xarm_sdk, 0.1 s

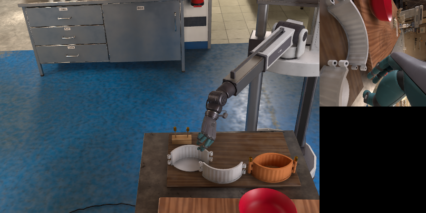R 861 -306 974, 27 -54 -79, 87 49 -4, 25, tips 15 28 122, 24 69 123, 6 67 123, -9 32 78, -18 32 70. Base. Camera 2151 25 2121, -76 -31 -57, -33 94 -6
arm.set_servo_cartesian([860.8, -306.2, 973.9, -177.5, 37.4, 120.7])
arm.set_gripper_position(227)
arm.move_thumb(15.1, 28.1, 121.6)
arm.move_index(23.8, 68.6, 123.2)
arm.move_middle(6.2, 67.4, 123.1)
arm.move_ring(-8.5, 31.6, 78.2)
arm.move_little(-18.0, 32.3, 69.9)
base.move(0.0, 0.0, 0.0)

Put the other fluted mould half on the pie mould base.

arm.set_servo_cartesian([885.0, -260.4, 976.9, -178.0, 40.3, 118.6])
arm.set_gripper_position(225)
arm.move_thumb(15.4, 28.8, 122.0)
arm.move_index(23.8, 67.3, 123.1)
arm.move_middle(5.9, 67.1, 123.0)
arm.move_ring(-8.4, 31.3, 77.5)
arm.move_little(-17.7, 32.0, 70.1)
base.move(0.0, 0.1, 0.0)
